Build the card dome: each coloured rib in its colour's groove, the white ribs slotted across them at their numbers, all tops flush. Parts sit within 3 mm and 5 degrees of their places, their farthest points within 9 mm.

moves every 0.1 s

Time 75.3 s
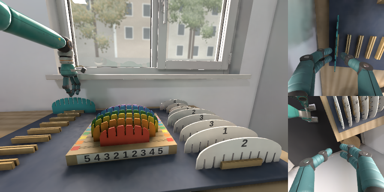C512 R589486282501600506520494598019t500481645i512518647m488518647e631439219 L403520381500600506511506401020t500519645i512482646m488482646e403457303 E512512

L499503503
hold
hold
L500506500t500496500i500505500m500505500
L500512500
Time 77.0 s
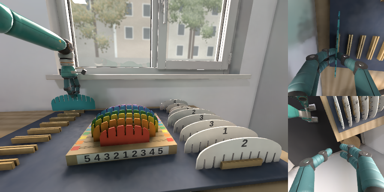C512 R589486282501600506520494598019t500481645i512518647m488518647e631439219 L402522381500600506511506401000t500509645i512493646m488493647e403458303 E512512

L501468496
L503459494e496476493
L507453490e495472493
L519457483
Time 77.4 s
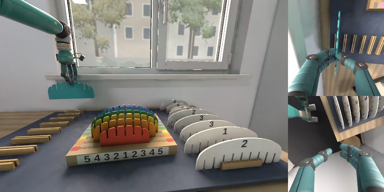C512 R589486282501600506520494598019t500481645i512518647m488518647e631439219 L404505379500600506511506401000t500509645i512493646m488493646e401449300 E512512

L531467478
L540483474
L546493472
L548500471499499500500
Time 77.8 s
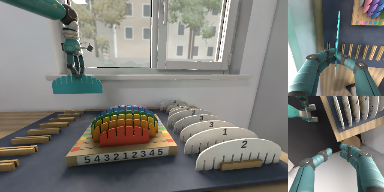C512 R589487282501600506520494598019t500481645i512518647m488518647e631439219 L423496367499600507511507401000t500509645i512493646m488493646e395442294 E512512

L547501472
L549501472e504491499
L548501472
L548501471499499499500
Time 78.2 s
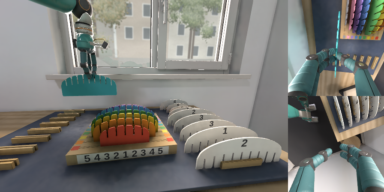C512 R589486282501600506520494598019t500481645i512518647m488518647e631439219 L444496355499600506512507401000t500509645i512493646m488493646e396438294 E512512

L547500472
L547501473
L549501472500500500500e520492509
L548501472500499500500
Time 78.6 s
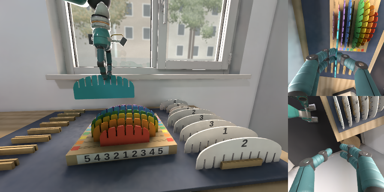C512 R589486282501600506520494598019t500481645i512518647m488518647e631439219 L465496343499600506513507401000t500509645i512493646m488493646e402436297 E512512

L547502472
L544510473
L538520477
L525534486e518507510
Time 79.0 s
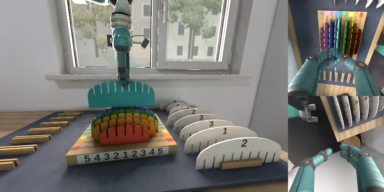C512 R589486282501600506520494598019t500481645i512518647m488518647e631439219 L483502332499600506513507401000t500509645i512493646m488493646e413435302 E512512

L510544494500499500500
L502540498
L500528499500500499500
L500514500
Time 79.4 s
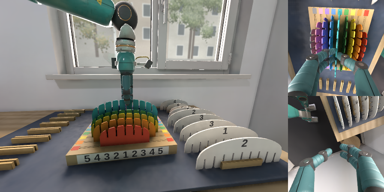C512 R589486282501600506520494598019t500481645i512518647m488518647e631439219 L484517331499600506514507401000t500509645i512493646m488493646e416441305 E512512

hold
hold
hold
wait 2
L500501500501500502500
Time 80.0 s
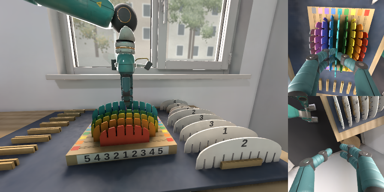C512 R589486282501600506520494598019t500481645i512518647m488518647e631439219 L484518332499600507514507401000t500509645i512493646m488493646e416442305 E512512

L501502499502500503500
L501503499501500503500
L500505500
L501506500
